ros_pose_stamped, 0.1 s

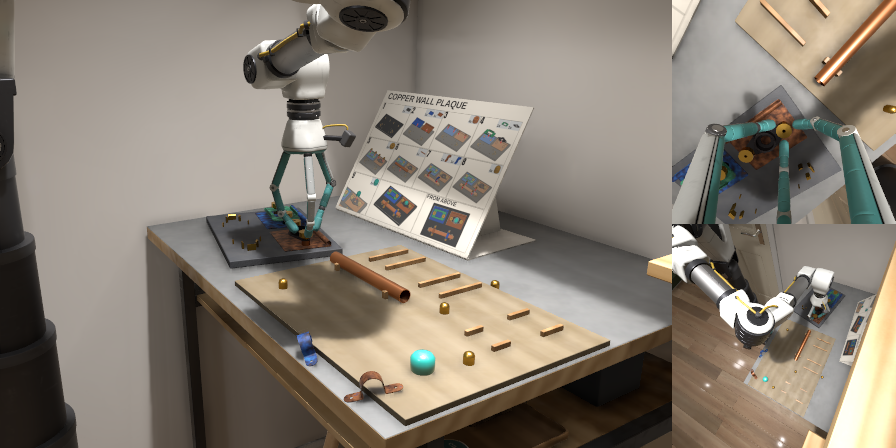R 512 -109 51, 0 0 -100, -100 7 0, 30, tips 0 -22 199, 19 11 200, -18 11 199. Base. Camera -274 -927 406, 69 66 -29, 69 -73 -1
pose: {position: {x: 0.5121, y: -0.1086, z: 0.0509}, orientation: {x: -0.681, y: 0.732, z: 0.000, w: 0.000}}
gripper: {position: 0.0303}
thumb: {thumb_x: 0.0000, thumb_y: -0.0217, thumb_z: 0.1993}
index: {index_x: 0.0187, index_y: 0.0110, index_z: 0.1996}
middle: {middle_x: -0.0184, middle_y: 0.0107, middle_z: 0.1993}
base: {forward: 0.0000, left: 0.0000, turn_left: 0.000}

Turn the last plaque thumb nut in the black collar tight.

pose: {position: {x: 0.5122, y: -0.1089, z: 0.0496}, orientation: {x: -0.881, y: 0.474, z: 0.001, w: 0.000}}
gripper: {position: 0.0224}
thumb: {thumb_x: 0.0000, thumb_y: -0.0177, thumb_z: 0.1993}
index: {index_x: 0.0147, index_y: 0.0080, index_z: 0.1996}
middle: {middle_x: -0.0144, middle_y: 0.0088, middle_z: 0.1993}
base: {forward: -0.0001, left: 0.0001, turn_left: 0.000}
